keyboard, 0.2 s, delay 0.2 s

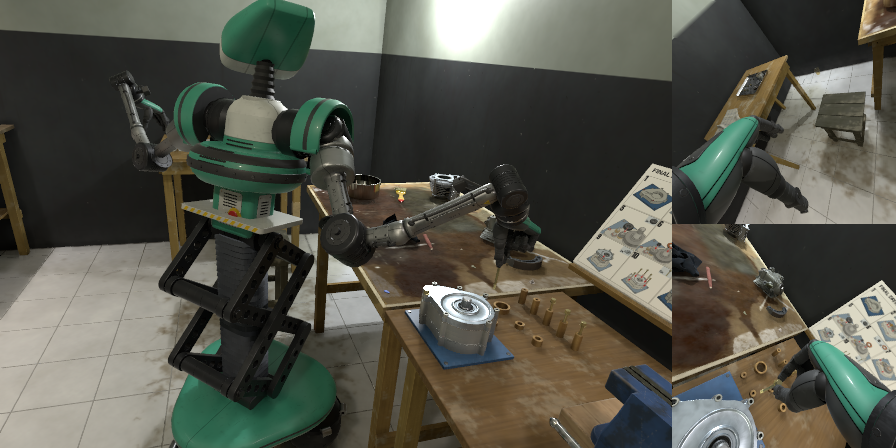R 388 408 808, 1 100 1, 69 -2 72, 0, tips 15 36 124, 16 57 125, 7 45 64, -10 43 57, -22 42 52. L -686 355 1649, 0 100 0, -50 1 -86, 96, tips 15 12 123, 21 -106 124, 4 -106 125, -13 -107 122, -28 -104 102. Base. Camera 581, 2 39 92, 100 -6 0

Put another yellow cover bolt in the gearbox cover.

R> a1 f1 s1 thumb -1 -4 1 index -1 3 1
